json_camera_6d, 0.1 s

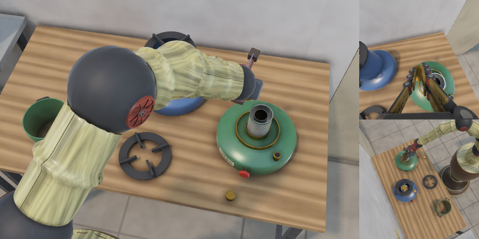R 197 -91 1106, 26 -4 96, 92 32 -24, 12. Camera 1151, -5 -50 -86
{"arm": {"position": [0.197, -0.091, 1.106], "rotation": [0.301, -0.946, -0.122, 0.917, 0.322, -0.236], "gripper": 0.012}}

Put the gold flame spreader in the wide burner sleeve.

{"arm": {"position": [0.185, -0.057, 1.072], "rotation": [0.321, -0.940, -0.118, 0.908, 0.341, -0.243], "gripper": 0.007}}
